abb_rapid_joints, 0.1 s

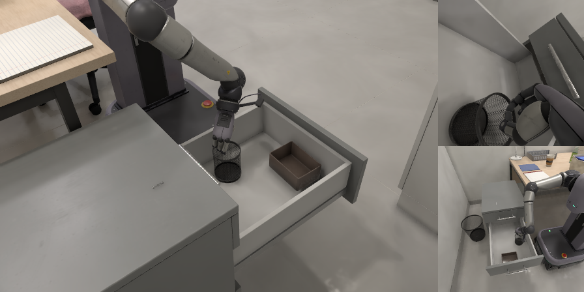R joints 86 5 43 86 -115 -76 144, 461 -56 414, -7 -9 -99, 64 -77 3, 0, tips 15 32 90, 16 45 92, 5 38 54, -8 36 48. Torso joints 471. Camera 1141 -521 1213, -61 40 -69, 59 80 -6
MoveAbsJ [86.2,5.1,42.8,85.8,-115.0,-75.9,143.9], vmax, fine, tool0;
g_MoveTo 0.0;
Set_thumb [14.9,32.0,90.3];
Set_index [16.2,44.5,91.7];
Set_middle [5.4,37.5,54.2];
Set_ring [-8.3,35.7,48.0];
Set_torso [471.1];

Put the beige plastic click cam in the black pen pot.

MoveAbsJ [84.5,4.1,42.7,84.0,-115.7,-75.6,144.2], vmax, fine, tool0;
g_MoveTo 0.3;
Set_thumb [15.4,35.6,88.2];
Set_index [16.7,40.8,89.5];
Set_middle [5.4,37.1,54.6];
Set_ring [-8.2,35.4,48.3];
Set_torso [472.0];
